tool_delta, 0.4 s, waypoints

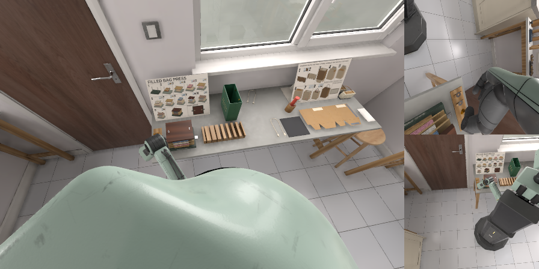R -262 797 367, 9 76 64, -81 43 -40, 22, tips 22 28 129, 23 84 130, 8 52 90, -13 48 79. Base. Head 34 60. Camera 1661, 0 86 50, 100 0 0

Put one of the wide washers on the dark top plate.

R479528535478536533501t500501500i500497500m500501500r500500501 B500500500 E497500
